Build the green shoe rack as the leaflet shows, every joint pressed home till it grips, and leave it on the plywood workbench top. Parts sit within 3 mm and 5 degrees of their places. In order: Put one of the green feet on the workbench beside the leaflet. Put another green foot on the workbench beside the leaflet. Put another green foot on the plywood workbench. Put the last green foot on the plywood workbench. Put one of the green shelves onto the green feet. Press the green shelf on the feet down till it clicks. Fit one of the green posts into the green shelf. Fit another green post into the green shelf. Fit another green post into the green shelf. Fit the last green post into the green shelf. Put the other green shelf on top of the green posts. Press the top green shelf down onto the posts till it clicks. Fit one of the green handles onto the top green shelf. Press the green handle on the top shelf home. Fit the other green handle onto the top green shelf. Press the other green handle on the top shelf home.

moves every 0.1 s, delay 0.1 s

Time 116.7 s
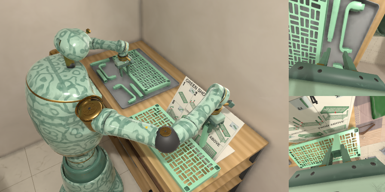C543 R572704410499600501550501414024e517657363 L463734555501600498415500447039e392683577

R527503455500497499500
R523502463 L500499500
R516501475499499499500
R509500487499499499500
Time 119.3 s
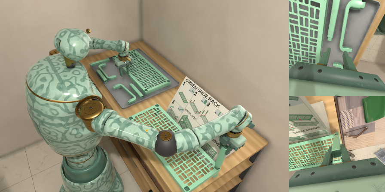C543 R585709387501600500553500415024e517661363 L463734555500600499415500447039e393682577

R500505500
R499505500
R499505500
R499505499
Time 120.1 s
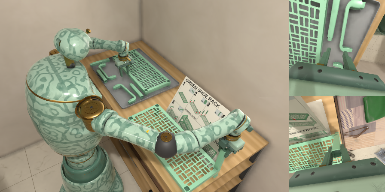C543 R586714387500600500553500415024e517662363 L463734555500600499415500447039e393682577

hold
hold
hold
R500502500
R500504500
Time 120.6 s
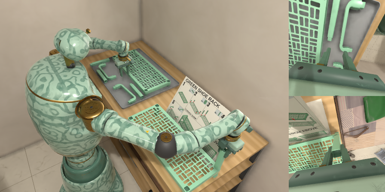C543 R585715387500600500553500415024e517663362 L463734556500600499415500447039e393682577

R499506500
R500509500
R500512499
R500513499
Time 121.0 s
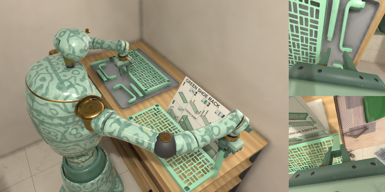C543 R585715387501600500553499415024e517663363 L463734556501600499415500447039e393682577

R500514500
R500515500
hold
hold
R501504500
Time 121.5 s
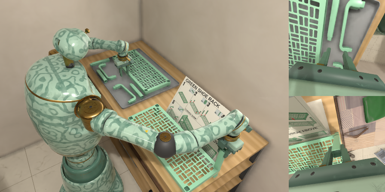C543 R585715387501600500553499415024e517663363 L463734556501600498415500447039e393683577

R501504500501499501500
R500502500
R499498500500499500500
R499496500
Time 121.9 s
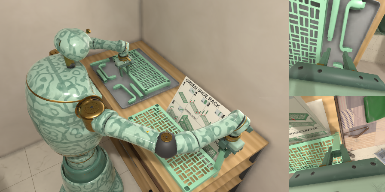C543 R586715387500600500554500416024e517663363 L463734556500600499415500447039e393683577

R500495500
R499496500
R499497500
hold
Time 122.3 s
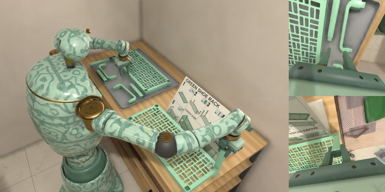C543 R586714387501600500554500416024e517663363 L463734556500600499415500447039e393682577

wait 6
R499499499
hold
hold
hold
R498501501
R497502501500501500500
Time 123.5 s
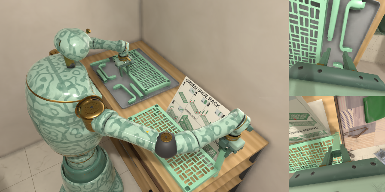C543 R586714387501600500554500416024e517662363 L463734555500600499415500447039e393682577

R498503500
R499503500500501500518
hold
R499500500500500500500
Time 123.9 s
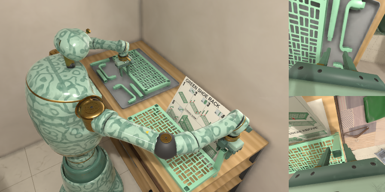C543 R585715387501600500553500415042e517663362 L463734555500600499415500447039e393682577

hold
L500500499
R500495500 L504504497501500499500
R500489500 L510510494501500498490
R500480500 L518518489502501497500
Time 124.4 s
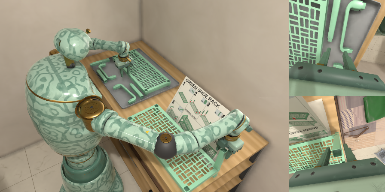C543 R585714387501600500553500415042e517663362 L465735555501600499415501447039e393683577

R499474501 L525525484503501496500
R495472505 L529528482504500495500
R490475511500498500500 L528528482504500494500
R481482521500497501500 L521521486
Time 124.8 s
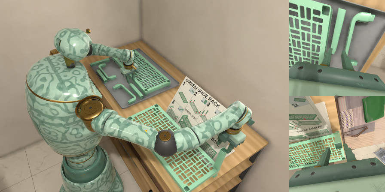C543 R584703389501600500554500416042e516660362 L475746548507600503415507448029e402690573

R473490530500496501500 L513513491502500497500
R468496536500496500500 L506506496
R465499539500495500500
R464499540500495501500
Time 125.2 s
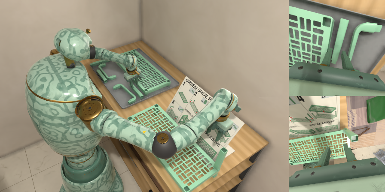C543 R572699402501600500559499419042e515658359 L480751545510599506415512448029e407695569

R464500540500495501500
R464500541501495501500e503493506 L500500500
R464500541501495501500
R464501541501495501500
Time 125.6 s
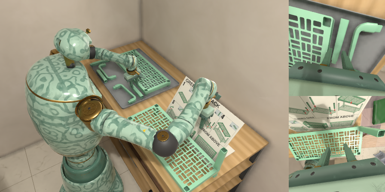C543 R557699419501600500564499424042e515656360 L481751545510599506415512448029e407695569

R465505541500495501500
R465508540500495501500
R465511539501495501500
R468512536501495501500
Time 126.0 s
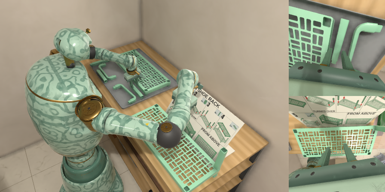C543 R543702436501600500570499429042e518654367 L481751545510599506415512448029e407695569

R472512533501496501500
R479509524500497501500
R486506515500498501500
R493503507
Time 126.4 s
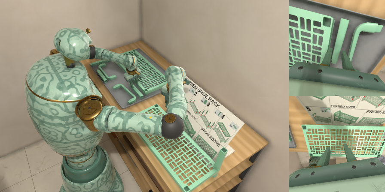C543 R532706449500600499574500432042e522654376 L480751545510599506415512448029e407695569

hold
hold
hold
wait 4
L500501499500500500504
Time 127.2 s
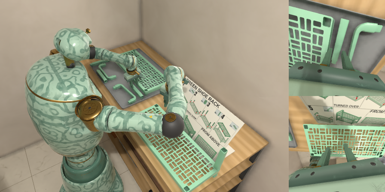C543 R531707450499600500574500433042e522654378 L480751545510599506415512448029e407695569

L500504498
L500508498
L500511498499500499500
R499499500 L500512499
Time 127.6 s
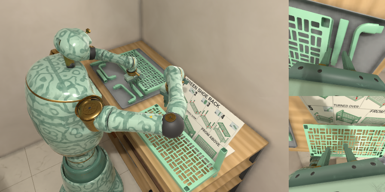C543 R531707450499600500574500433042e522654378 L481754544510599505416512448033e407696569

L500512500
L501512500
L501511500
L501509500
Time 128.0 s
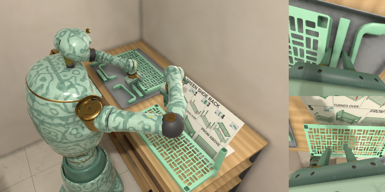C543 R531707450499600500574500433042e522654378 L481759544511599505416512448033e407699567

L500506500
hold
L500500500
hold
L500499500500500500466
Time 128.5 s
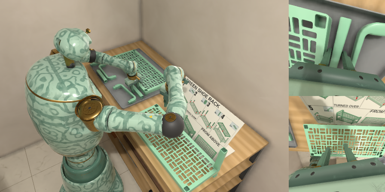C543 R531707450499600500574500433042e522654378 L481762544511599505416512448033e407700567

hold
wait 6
L500500499
hold
hold
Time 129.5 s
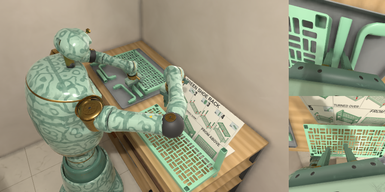C543 R531707450499600500574500433042e522654378 L481762544511599505416512448024e407700566

hold
R497498507500501500500 L499497500
R494497516500504500500 L498493499
R489494529500507499500 L498487499
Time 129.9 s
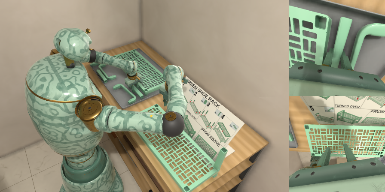C543 R530706452499600500573501432042e522654379 L481761544511599505416512448024e407700567

R485492541500510499500 L498482499
R482490548500512500500 L499476498500499500500
R482489552501513500500 L501473498501497498500
R481489553501513500500 L504474495502493494500
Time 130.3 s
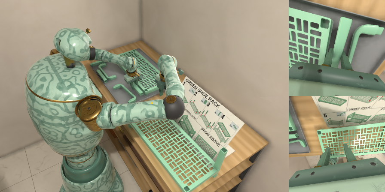C543 R524703470500600500562500421042e524649395 L481752543512599505416513447024e407697568

R481489553501513500500 L508478491504488490500
R480489553501513500500 L513484488505483485500
R481489553501513499500 L516488486505480481500
R482490550500512499500 L517491484503479478500
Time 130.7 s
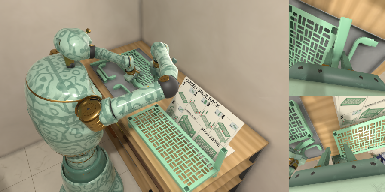C543 R516698493500600500545500411042e520643417 L485744539527595515433530432024e408694569

R483491546501511500500 L517491483502480476500
R488493534501508500500 L517490483500482475500
R493495522501505500500 L517489483498483474500
R496497510 L517489483496485473500
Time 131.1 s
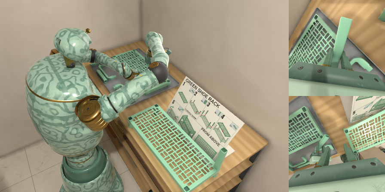C543 R510695510500600499532499405042e512640436 L493740532552581528469548418024e409700566

R498499503501501499500 L517489482495487472500
L516489482494489471500
L516489482492490471500
L516488482491492471500
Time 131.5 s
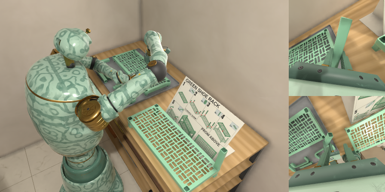C543 R509695511501600500531500405042e510639439 L500735525574558534505545411023e409710559

L516488481490494471500
L515488480490497471500
L515488480489499471500e500513487
L514488481489500472500e502511488
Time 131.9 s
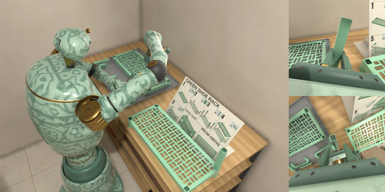C543 R509695511501600500531500405042e510639439 L507730517590528534528523407023e408719552

L513489483490501476500
L509492487493502482500
L505495492496501488500
L502498496498501494500
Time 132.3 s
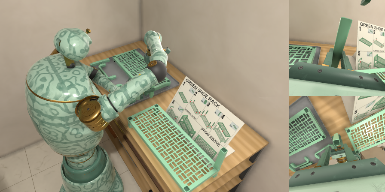C543 R509695511501600500531500405042e510639439 L512726511595503531531501405023e409724546

hold
hold
hold
B494503500
B485510499
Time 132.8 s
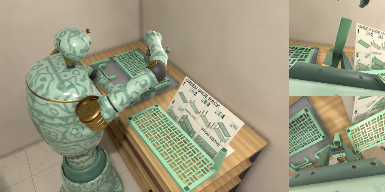C543 R509695511501600500531500405042e510639439 L512726510595500531531499405023e409724546

R497498499500500500500 B475516498
B467521498
B461525498
B457527498
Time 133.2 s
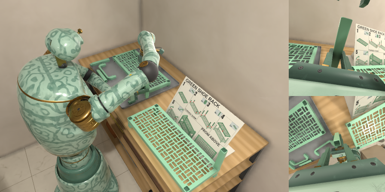C543 R498695511500600500530500405042e499640438 L501726510595500530530499405023e398724545

B457527498
B461525498
B467521498
B475516499
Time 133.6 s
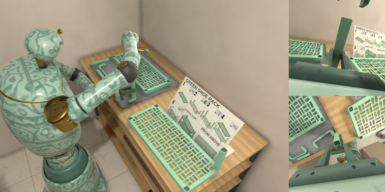C543 R477695510501600500530500405042e478640437 L480725509595500530530499405023e377724545

B485509499
R501500500
hold
hold
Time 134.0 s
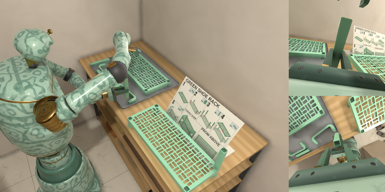C543 R469695510501600500529500404042e469640437 L472725508596500529529499404023e369724545

hold
hold
hold
hold
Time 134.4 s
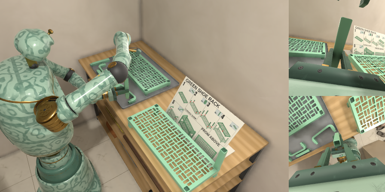C543 R469695510500600500529500404042e469640437 L472726508596500529529499404023e369724545

hold
hold
R500502499
R500506499
R500511500500501501500
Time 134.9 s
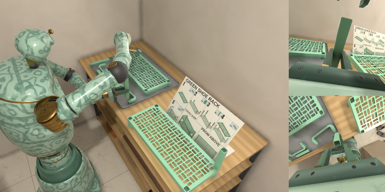C543 R469695510500600500529500404042e470640437 L472726508596500529529499404023e370724545

R501514500
R501515499
R500515499
R499516499
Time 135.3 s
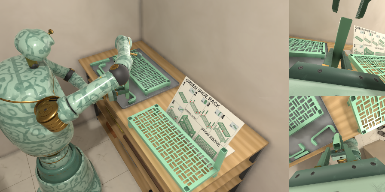C543 R470701510499600500529500404042e471643437 L472726508596500529529499404023e370724545

R499516500
R500512500
R499508500
R499504499
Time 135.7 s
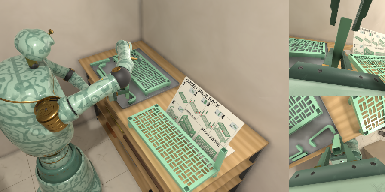C543 R470707510499600500529500404042e472647437 L472726508596500529529499404023e370724545

hold
hold
R500499500500500500460
R500499500500500500460
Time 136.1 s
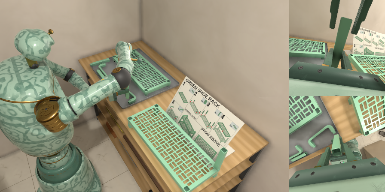C543 R470709509499600500529500404042e472647437 L472726508596500529529499404023e370724545

R499499500500500500460
hold
hold
hold
L500500500500500500516
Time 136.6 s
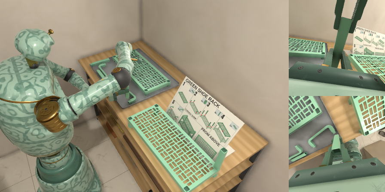C543 R470709509500600500529500404024e472647437 L472726508596500529529499404023e369724545

hold
hold
hold
L497499499
L493499497
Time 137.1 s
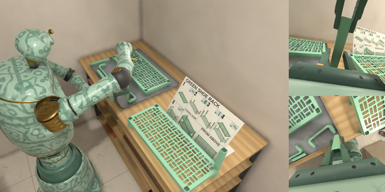C543 R470708509499600500529500404024e472647437 L472726508596500529529499404039e369724545

R500498499 L487499496
R500497498 L480499494
R503496492 L474500495499500502500
R508494482500499500500 L472502500498499506500e482502506
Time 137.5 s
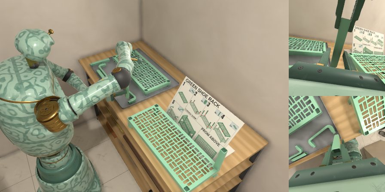C543 R470708509499600500529500404024e472647437 L467726507596500529529499404039e366726545

R515492470 L473504510495498513500e481498511
R520491460499498500500 L475505522491498520500e480494515
R523491453499497500500 L476507531489497526500e482490518
R524490450499497501500 L476508535488497529500e486486519
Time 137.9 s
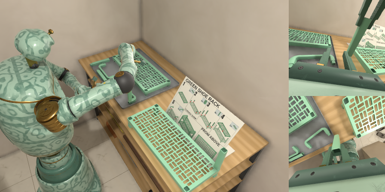C543 R476705498500600500530501405024e477645425 L455727511593520530532497405039e357725550

R524490449499497501500 L475507536487497530500e491484519
R525490449499497500500 L473506536487496531500e495481520
R525491449499497500500 L472506536487496531500e499477521
R525493449499497500500 L472505536487496531500e501471522
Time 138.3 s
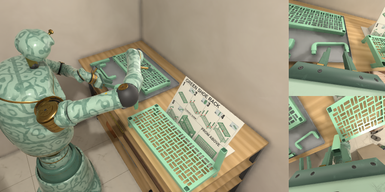C543 R486701476500600500535501406024e481644404 L445731526574562526537494407039e352718558

R525495449499497500500 L472505536487496532500
R525497449 L472503536487496532500
R525499449499498500500 L471502534487496530500
R525500448499497500500 L472500532487496528500
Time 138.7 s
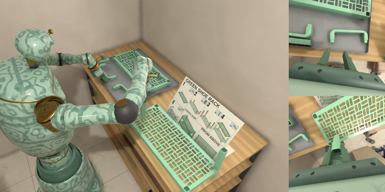C543 R497699455500600500538500407024e481646384 L433734541537592514544496410039e352705568

R525500448500497500500 L477499527489497524500
R526499449500497500500 L484498519492498517500
R526500449499497500500 L491498510496499510500
R525500448499497500500
